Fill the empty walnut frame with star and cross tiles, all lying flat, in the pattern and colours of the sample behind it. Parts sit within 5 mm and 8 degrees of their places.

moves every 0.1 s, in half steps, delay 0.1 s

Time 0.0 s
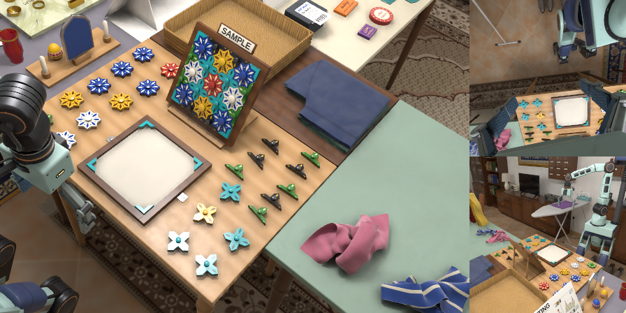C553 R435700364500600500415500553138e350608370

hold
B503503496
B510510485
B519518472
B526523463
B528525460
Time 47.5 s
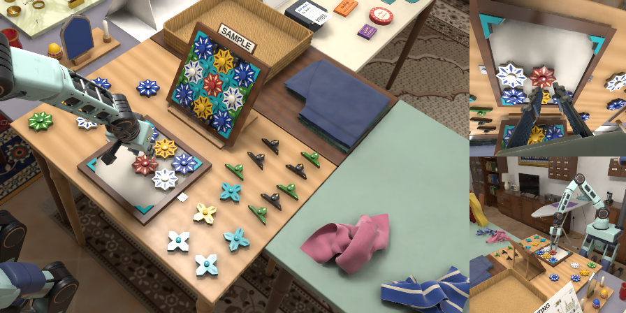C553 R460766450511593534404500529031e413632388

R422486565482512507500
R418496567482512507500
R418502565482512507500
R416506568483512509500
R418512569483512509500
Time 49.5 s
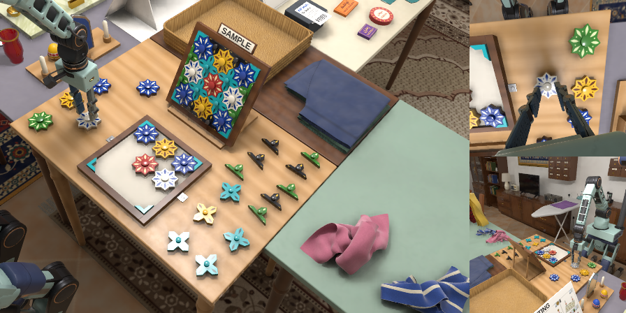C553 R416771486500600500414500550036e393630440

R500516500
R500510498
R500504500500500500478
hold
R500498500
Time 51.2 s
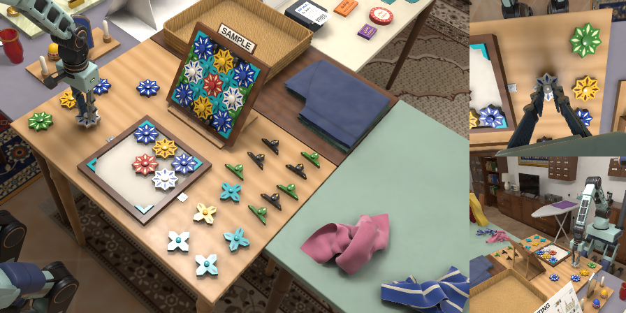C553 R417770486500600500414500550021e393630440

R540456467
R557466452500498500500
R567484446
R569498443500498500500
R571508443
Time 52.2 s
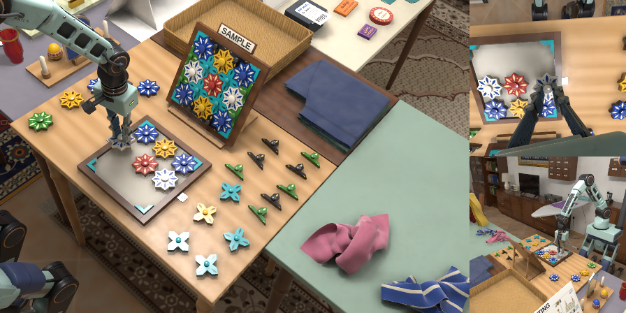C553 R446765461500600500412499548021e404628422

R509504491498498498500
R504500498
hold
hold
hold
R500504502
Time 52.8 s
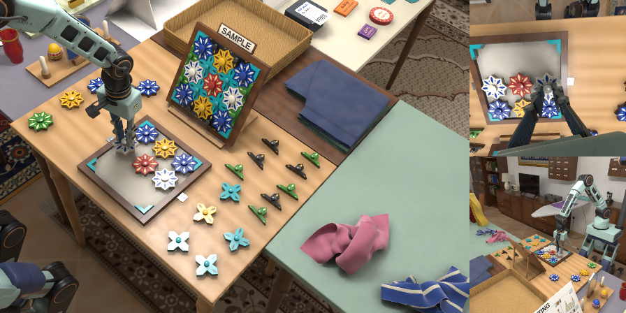C553 R448766460500600500412500547021e405629422

R502512504
R502518504
R502520502
R500520500502502500500
R498518500
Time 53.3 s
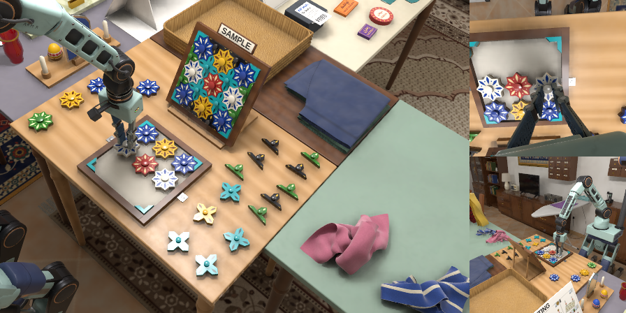C553 R449770460500600500412500548021e407631423

R500514500500500500500
R500510500
hold
hold
hold
hold
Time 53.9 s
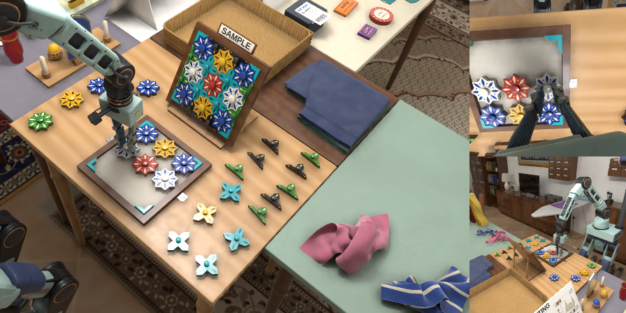C553 R448773460500600500412500548021e408633424

R500502500500500500510
R500502500500500500507
hold
hold
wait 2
R500488500
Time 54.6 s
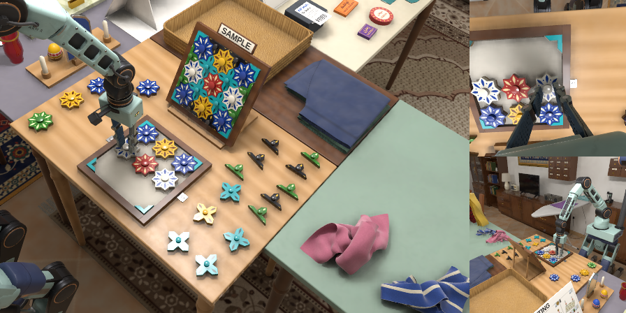C553 R448773460500600500412500548028e409633425

R500476502
R501464514
R504456530500500500508
R505460554
R509472578
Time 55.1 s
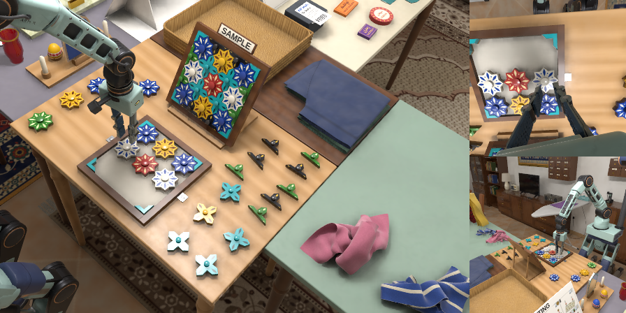C553 R449764465500600500412500548032e405630424

R510486592500502500500
R512496591
R512500591
R510502594
R510504596502502500500
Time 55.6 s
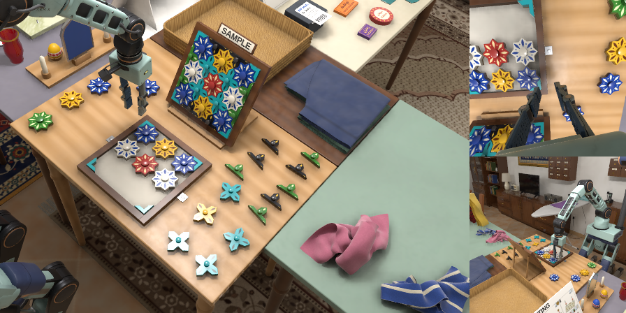C553 R452762489500600500413500549036e407637435

R510508594
R512514593
R510518592
R509520582
R508518566
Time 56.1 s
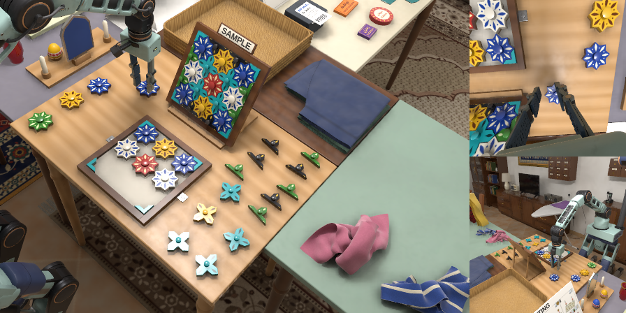C553 R455765515500600500413500550036e409653450

R507514544502502498500
R504510528
R501506514
hold
R502500500500500500500
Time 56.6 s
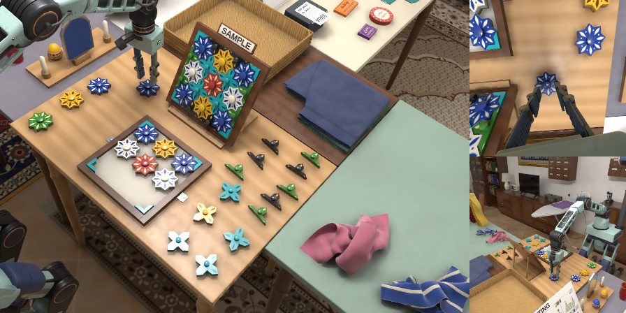C553 R456768524500600500414500550036e409663458

hold
hold
hold
R500506500
R500514500
R500524498
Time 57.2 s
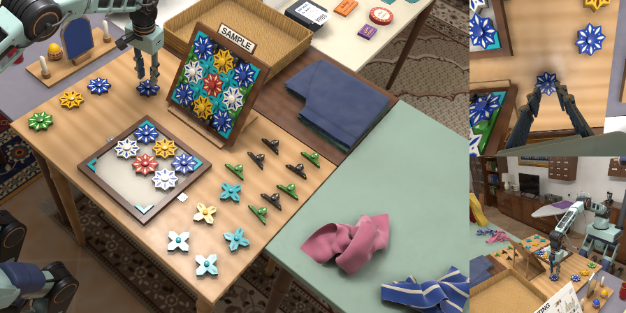C553 R456768524500600500414500550036e410664458

R502526498
R502522500
R500516500
R500510500
R500504500500500500478
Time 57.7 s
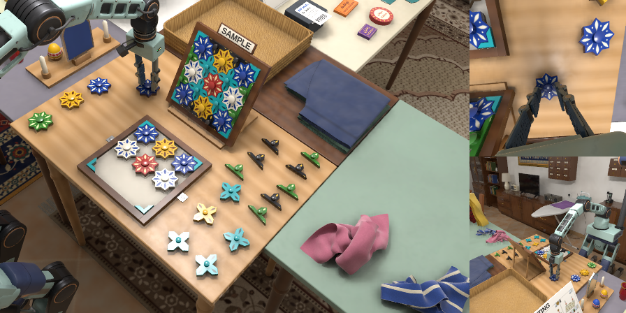C553 R457774523500600500414500550036e410667459

hold
R500498500
hold
R500498500
hold
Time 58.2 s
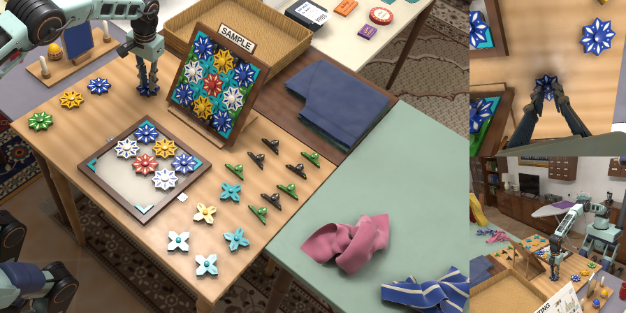C553 R457775523500600500414500550021e410667459

R500498500500500500492
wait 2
R500486500
R500472498
R497456486
R496450468
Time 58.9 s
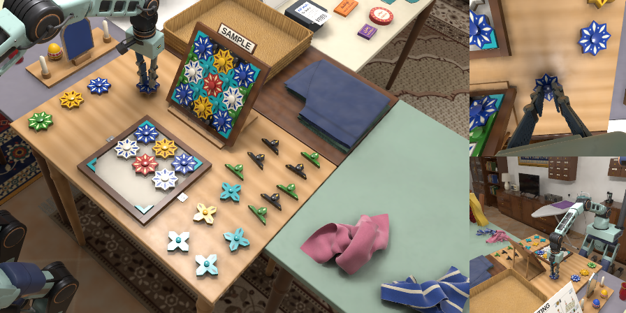C553 R457770523500600500414500550021e410665458

R494452440e501430452
R495466416
R498482402500502502500
R499494398
R501500398
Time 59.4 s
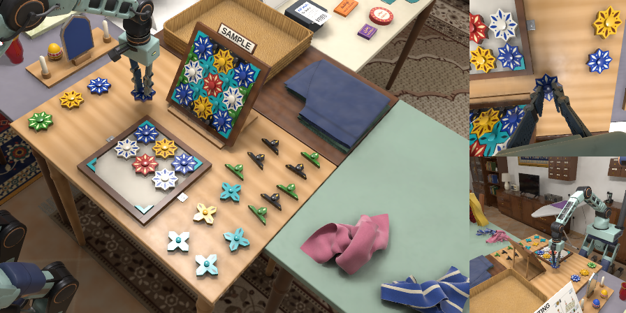C553 R455761503500600501414500551021e409647445

R505500397498502500500
R509498397
R509498397
R511500397
R511500397498502500500
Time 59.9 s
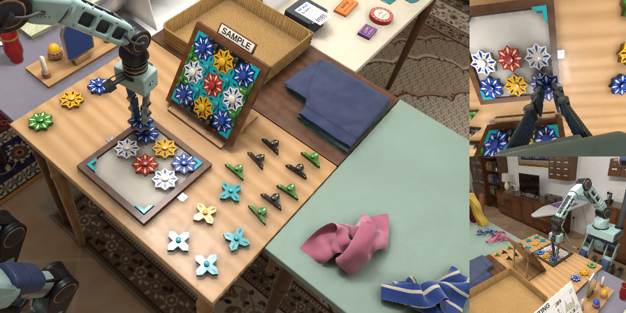C553 R457761475500600501414500552021e408635429

R513500397
R516500399
R516502399498502502500
R516504399
R518508399
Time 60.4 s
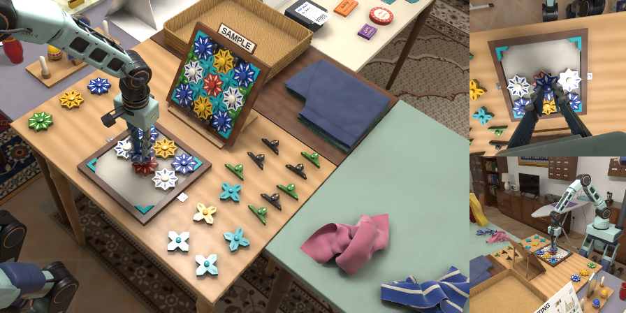C553 R460762447500600500415500553021e408629415

R518512405500502500500
R516514413
R513512427
R509508451
R506506472
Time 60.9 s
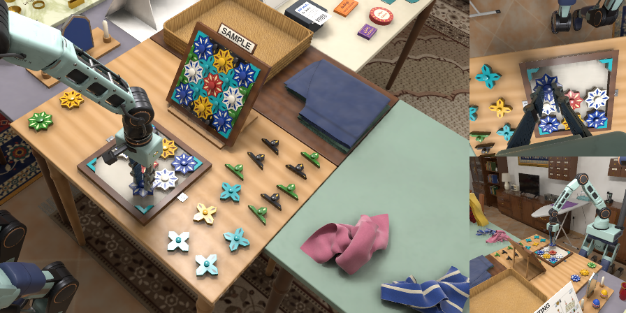C553 R464765423500600500416499554021e410629403

R503504486
hold
hold
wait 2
R500504500
R500510502500502500500
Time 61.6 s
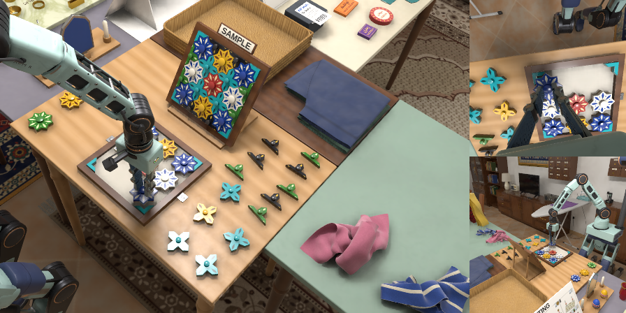C553 R465766421500600500416500554021e411629402

R500518502
R500520500
R500520500
R500518500
R500516500
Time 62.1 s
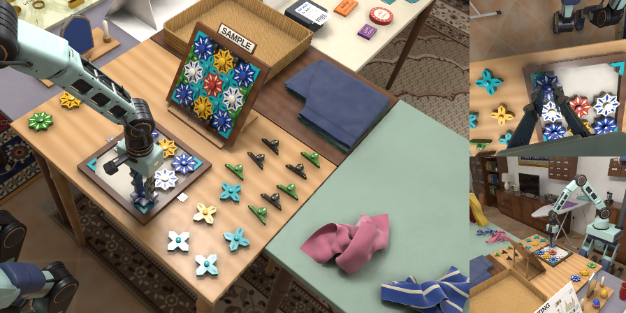C553 R465770421500600500416500555021e413631403

R500510500
R500504500
hold
hold
hold
R500500500500500500510
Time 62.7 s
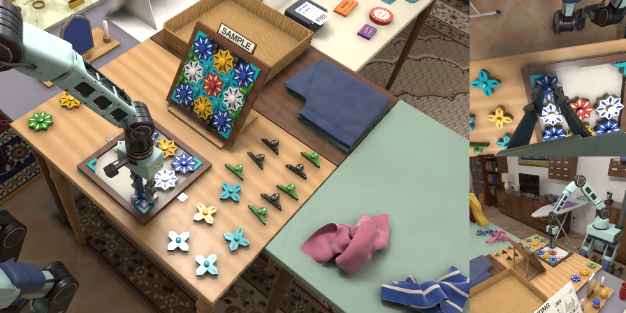C553 R465773421500600500416500555021e415633403

R500500500500500500507
hold
hold
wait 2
R500490500
R498476502
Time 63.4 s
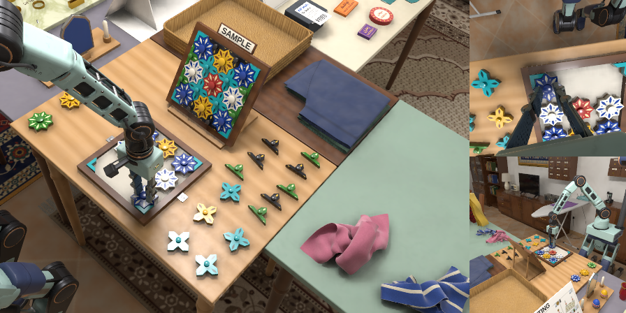C553 R465773421500600500416500555028e415633403

R491464513
R480458525500500500508
R461462549
R446472568
R439486578500502500500
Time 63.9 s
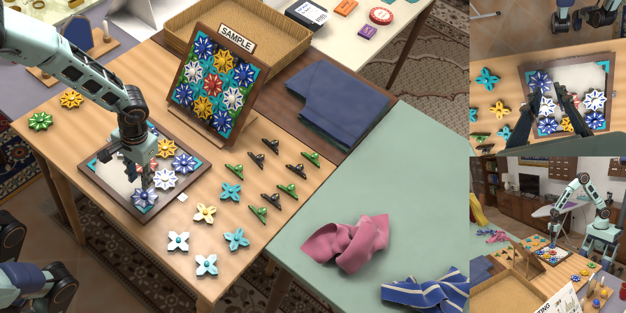C553 R460764427500600500416500555036e407627405

R435494584
R433500584
R435502584
R435500584
R435500582
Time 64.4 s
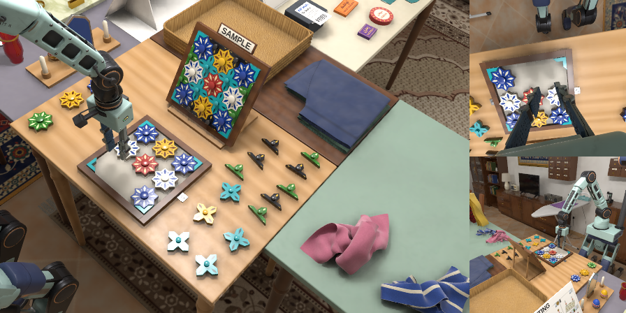C553 R443762450501600500417501556036e399623417

R433500584500502502500
R435500582
R435500584e482504537
R435500584
R435504584502502500500
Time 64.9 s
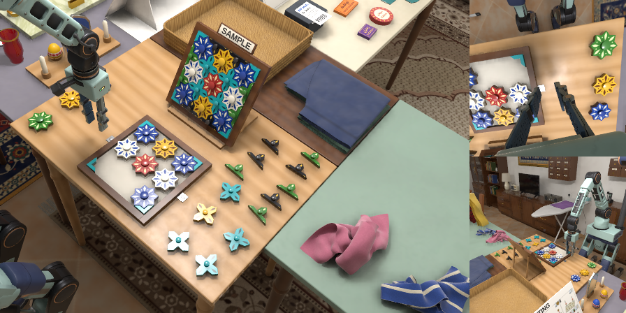C553 R425762473500600499417501556036e392623428

R433508584
R435512582
R437516578
R444520570
R454520559
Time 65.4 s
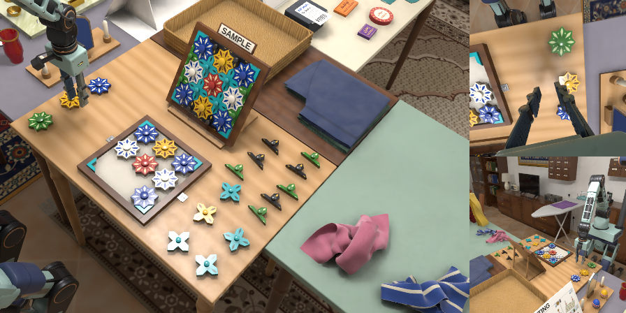C553 R408764496501600499418501557036e386628442

R469514542
R482508525
R493504510
hold
R500500500
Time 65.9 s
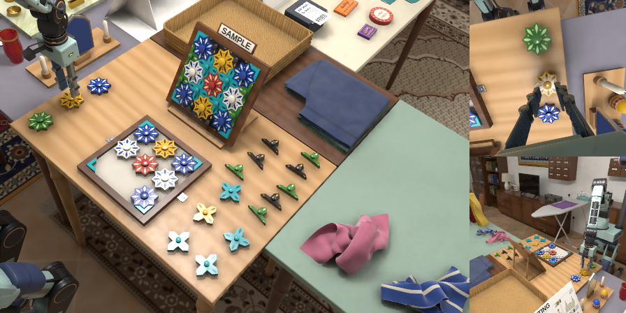C553 R400768506501600499418501557036e384632450

R500500500
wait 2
R500508500
R500516500
R500522500
R502526500
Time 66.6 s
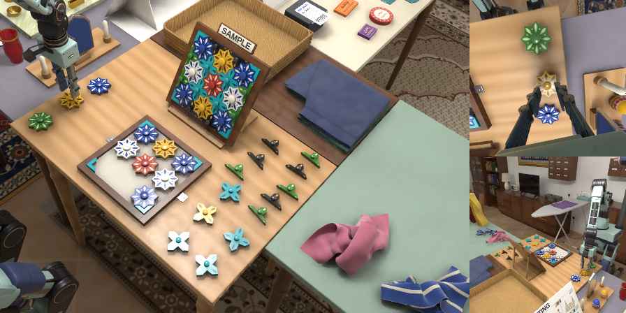C553 R400769506500600500418500557036e384633450

R502524500
R500516500
R500508498
R500504500500502500478
hold
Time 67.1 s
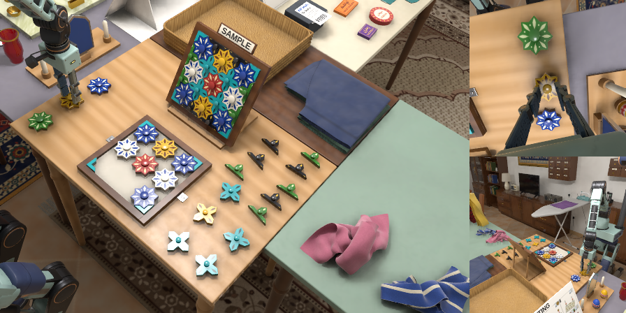C553 R400774506500600500418500557036e385636453

hold
R500498500
hold
hold
R500500500500500500492
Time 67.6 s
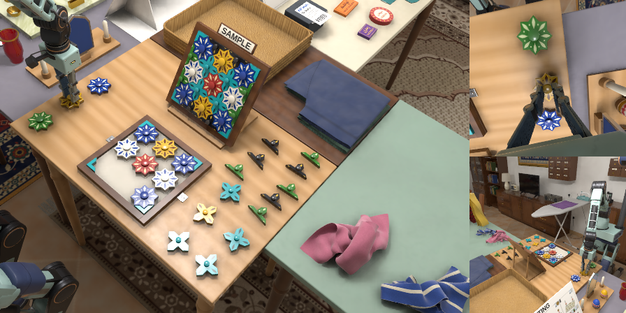C553 R400775506500600500418500558021e385636453

hold
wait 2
R500486500
R502470496
R509456485
R520450471500498500500
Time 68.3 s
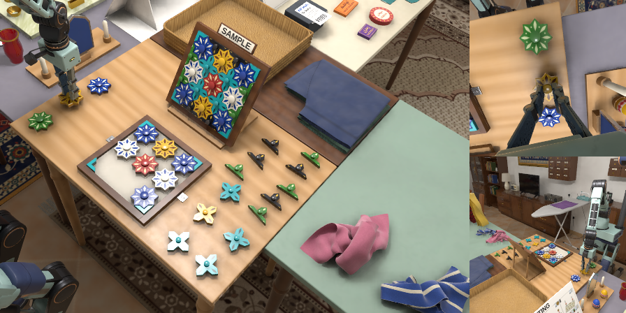C553 R401770505500600500418500558021e385634451

R537454448
R553466424
R562482412500498502500
R562494410
R564500408498498500500
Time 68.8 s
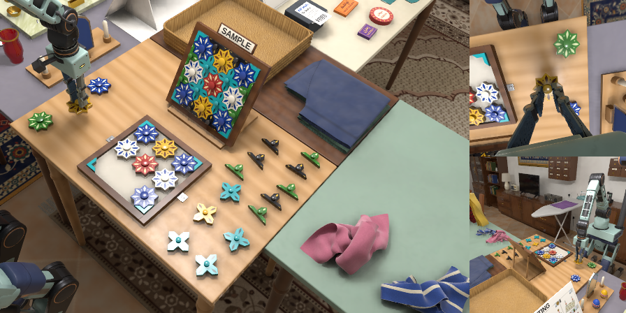C553 R413762487500600501417499556021e387625437

R564500408498496498500
R564500408
R564500410498498500500
R564502408498498500500
R564504408
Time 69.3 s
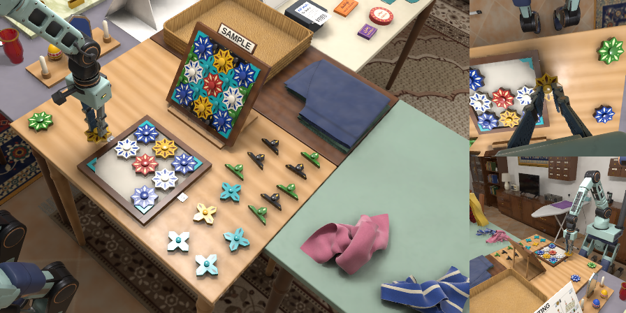C553 R431762462500600500416500554021e393622424

R564508410500498500500
R563512414e535510454
R557514422498498498500
R546512435498498498500
R531508454
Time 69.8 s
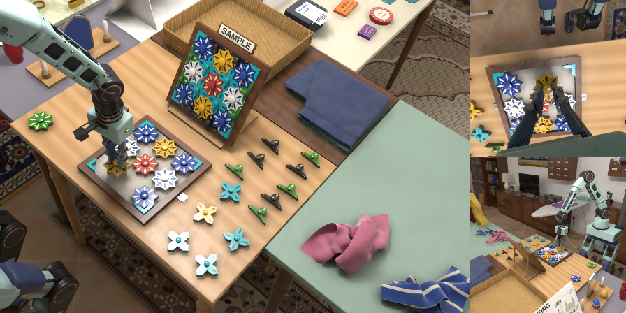C553 R447765438500600500415500553021e402624411

R520506471
R509502487
hold
hold
hold
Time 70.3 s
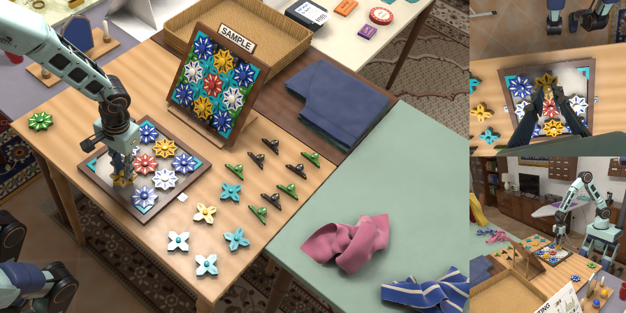C553 R450766433500600500415500552021e404625408

hold
R500506502
R500512504500498500500
R500516502
R500520500
R500520500
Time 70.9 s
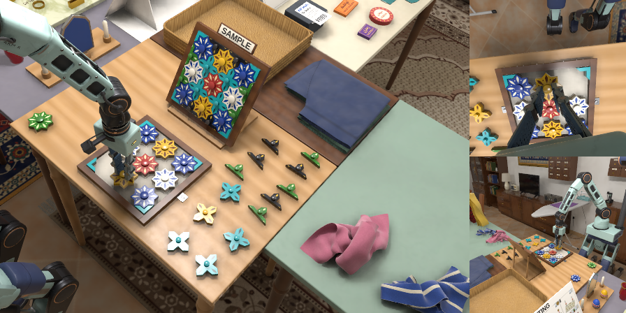C553 R450768433500600500414500552021e406626409

R500518500
R500514500
R500510500
hold
hold
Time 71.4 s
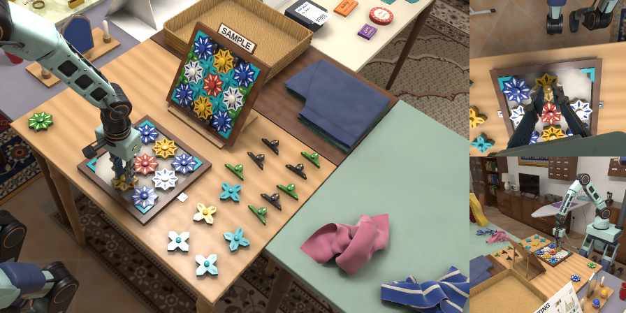C553 R450773433500600500414500552021e409629410

hold
R500500500500500500510
R500500500500500500507
hold
hold
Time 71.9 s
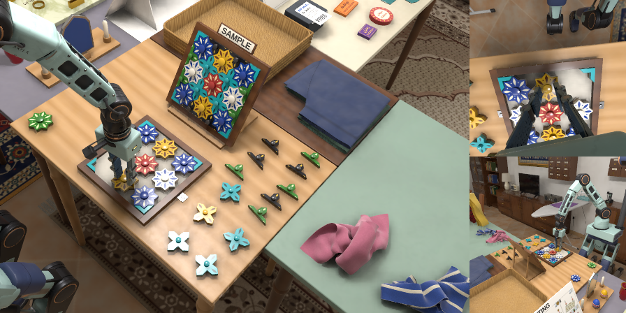C553 R450773433500600500414500552028e409629410

hold
hold
R500490500
R498478502
R495464514
R488458529500500500508
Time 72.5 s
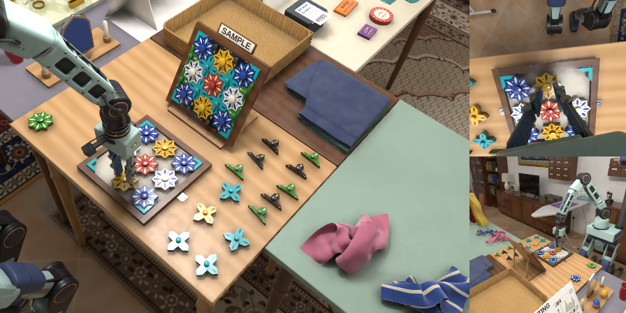C553 R450769434500600500414500552028e407627410

R480462557
R469472580
R464486594
R464496596
R464500598
